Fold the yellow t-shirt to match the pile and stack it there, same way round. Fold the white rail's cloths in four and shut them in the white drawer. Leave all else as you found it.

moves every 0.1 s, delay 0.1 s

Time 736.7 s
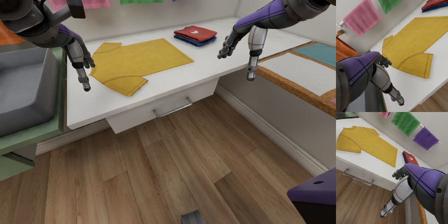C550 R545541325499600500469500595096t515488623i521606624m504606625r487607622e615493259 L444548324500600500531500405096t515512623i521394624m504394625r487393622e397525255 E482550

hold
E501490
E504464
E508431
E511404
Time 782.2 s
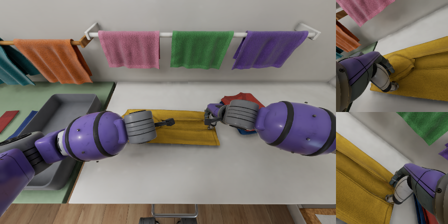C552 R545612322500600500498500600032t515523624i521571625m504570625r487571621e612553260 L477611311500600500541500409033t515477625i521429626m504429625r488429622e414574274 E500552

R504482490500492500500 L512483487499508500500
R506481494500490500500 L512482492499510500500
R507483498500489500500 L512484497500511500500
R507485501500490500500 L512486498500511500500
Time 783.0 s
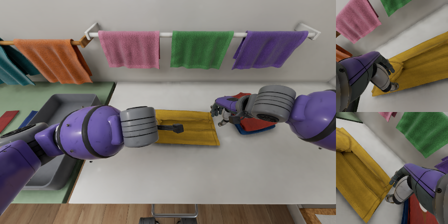C552 R551599320500600500470500595032t515523624i521571625m504570625r487571621e619543252 L487598307500600500513500401033t515477625i521429626m504429625r488429622e417570279 E500552

R505495504500494500500 L506494501500505500500
R503497503 L503496501500503500500
hold
L500500500
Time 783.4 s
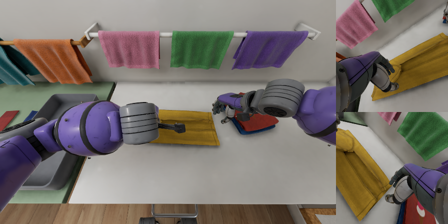C552 R552598321500600500466500594032t515523624i521571625m504570625r487571621e620541251 L488597307500600500509500400033t515477625i521429626m504429625r488429622e417569280 E500552

hold
Rt500498500i500502500m500502500r500502500 L501500500500501499500t500502500i500498500m500499500r500498500
R500500502500497500500 L504500499500504500500
R500500503500494500500 L507500499500507500500m500499500
R501500505500493500500 L510500499500509500500
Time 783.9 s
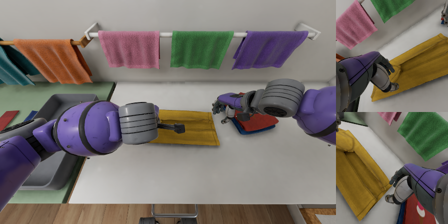C552 R552598322500600500462500593036t515521624i521572625m504572625r487573621e620541252 L490597307500600500504500400036t515479625i521428626m504428625r488427622e418569281 E500552

R501500505500492500500 L511500499500511500500
R500500505500491501500e500495502 L513500498500512500500
R500500506500491500500 L515501498500513500500
R501500507500490500500 L516501498500514500500
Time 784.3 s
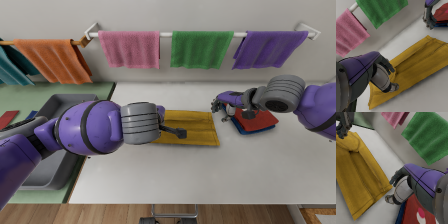C552 R552598324500600500452500588036t515521624i521572625m504572625r487573621e620540253 L494597306500600500489500401036t515479625i521428626m504428625r488427622e418568282 E500552

R500501506500489500500 L517500498500515500500
R500501506500489500500 L518500498500516499500e502495505
R500501507500488500500 L519501498500516499500e502494505
R499500507500487501500 L520501498500517500500
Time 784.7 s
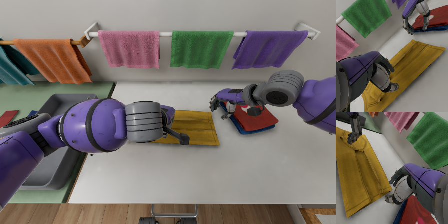C552 R552599327500600500437500577036t515521624i521572625m504572625r487573621e619540254 L503597305500600500464500407036t515479625i521428626m504428625r488427622e420566284 E500552

R499500506500487500500 L521500498499518500500
R500502506500487500500 L522501498500518500500
R499501506500486500500 L523501498500518499500
R499501505500486500500 L524502498500519499500
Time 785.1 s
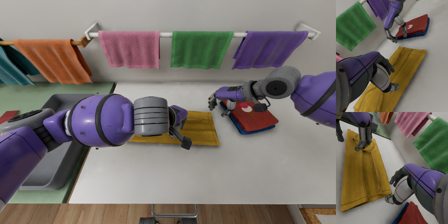C552 R552599329500600500424499566036t515521624i521572625m504572625r487573621e617541258 L511598304500600500443500418036t515479625i521428626m504428625r488427622e423565286 E500552

R499501505500486500500 L524501499500519500500
R499503504500486500500 L523502499500519500500
R499504504500486500500 L524503499500519499500
R498505504500486500500 L524505499500519499500
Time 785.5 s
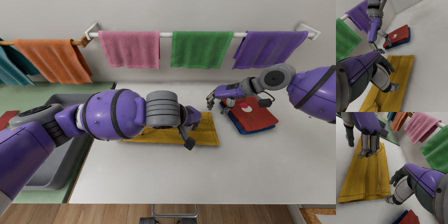C552 R551600331500600500412500548036t515521624i521572625m504572625r487573621e615542261 L521599304500600500422500437036t515479625i521428626m504428625r488427622e428563289 E500552

R498506504500487500500 L524506499500518499500
R498508503500487500500 L524509500500517500500e516495508
R499510503500487500500 L523511501500517500500
R499511503500488500500 L523511501500517500500
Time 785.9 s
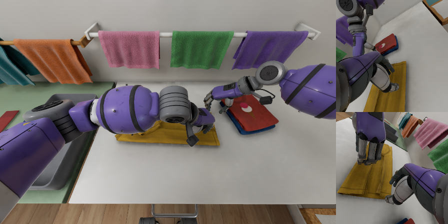C552 R550603333499600500405499530036t515521624i521572625m504572625r487573621e612545266 L532602303500600500409500460036t515479625i521428626m504428625r488427622e436562292 E500552

R498511503500489500500 L522511501500515499500
R498511502500490500500 L521512500500514499500
R498511501500490500500e492503509 L519513500500513500500
R498510501500491499500 L518511501500512500500
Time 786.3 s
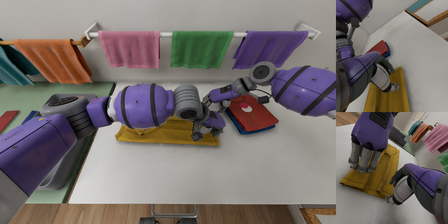C552 R550607334499600500401499514036t515521624i521572625m504572625r487573621e608548269 L541607304500600500402500481036t515479625i521428626m504428625r488427622e444562293 E500552

R498509502500492500500 L517510502500512500500
R498509501500493500500 L515510501500510500500
R499507500500494500500 L513508501500508500500
R499504500500496500500 L507505500500505499500
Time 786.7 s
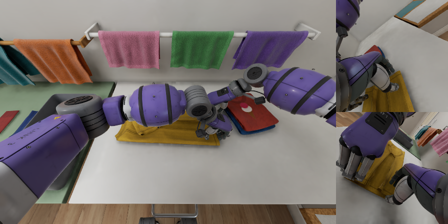C552 R549611334500600500400500502036t515521624i521572625m504572625r487573621e605550272 L548611304500600499400500497036t515479625i521428626m504428625r488427622e451562294 E500552

L502501500
hold
hold
R500501500 L500501500
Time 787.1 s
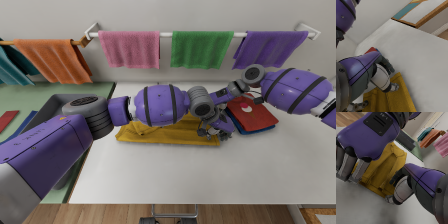C552 R549612334499600500400499500036t515521624i521572625m504572625r487573621e605550273 L549612304501600500400501500036t515479625i521428626m504428625r488427622e452562294 E500552

R500504501 L500504500
R500507502 L500507500
R500509502 L500509500
R500509501 L500509500
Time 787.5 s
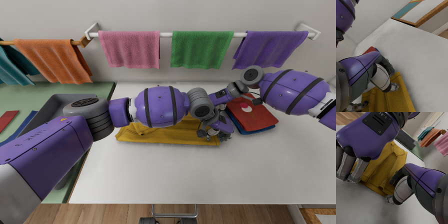C552 R549615335499600500400499500036t515521624i521572625m504572625r487573621e604551273 L549615304501600499400501500036t515479625i521428626m504428625r488427622e452564293 E500552

R500509501 L500509500
R500509501 L500508500
R500507501 L500507500
R501505500 L500505500
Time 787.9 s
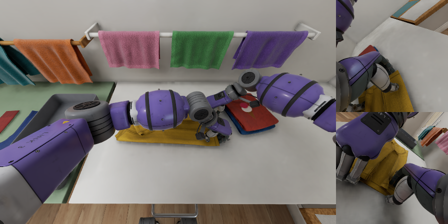C552 R549617335499600500400499500035t515521624i521572625m504571625r487573621e603553274 L549617305501600500400501500037t515479625i521428626m504428625r488427622e452565293 E500552

Lt500499500
hold
R501504500m500502501
Ri500501501 L499504500
L499503500500500500500
Lt501498500
R501504500
R501503500i500502500m500503501
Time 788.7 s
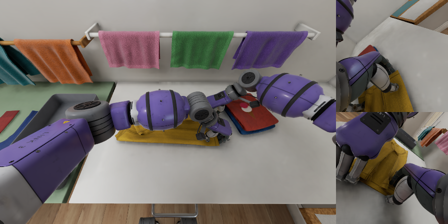C552 R549617335499600500400499500036t515521624i521572625m504572625r487573621e603553274 L549617304500600500400500500036t515479624i521428626m504428625r488427622e452565293 E500552

hold
L500504500
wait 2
Rt500503500i500498500m500499501r500498500 Lt501496500i500503500m500502500r500504500
R499504500t500505500i500495500m500496500r500495500 L498503500t500494500i500506500m500505500r500506500
R498504500t500505500m500496500 L497503500r500506500
R497504500t500505500i500495500m500495500r500495500 L497504500t500495500i500506500m500505500r500506500
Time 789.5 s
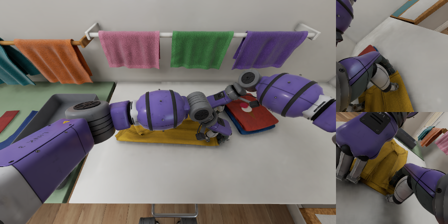C552 R548617335499600500400499500027t515526624i521568625m504568625r487568621e603553274 L549617304500600500400500500028t515476625i521433626m504433625r488433622e452565293 E500552

R498503500t500504500i500495500r500495500 L497504500t500495500i500506500m500505500r500506500
R498504500t500504500i500496500m500496501r500495500 L496503500t501495500i500506500m500505500r500506500
R497504500t500504500i500495500m500496501r500495500 L496504501t501494500i500506500m500505500r500506500
R497504500t500504500i500495500m500496500r500495500 L496504501t501494500i500506500m500505500r500506500
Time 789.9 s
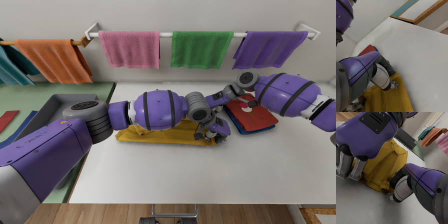C552 R546617335499600500400499500018t515530624i521563625m504563625r487563621e602553274 L547617304500600500400500500018t515471625i521439626m504438625r488440622e451565293 E500552

R497504500t500505500i500496500m500496500r500495500 L496504500t500494500i500506500m500505500r500506499
R497504500t500505500i500496500m500496500r500495500 L496504500t500494500i500507500m500505500r500506499
R497504500t500505500i500496501m500497501r500495500 L497503500t500494500i500507500m500505500r500506500
R497503500t500505500i500497501m500497501r500495500 L497503500t500493500i500508499m500505500
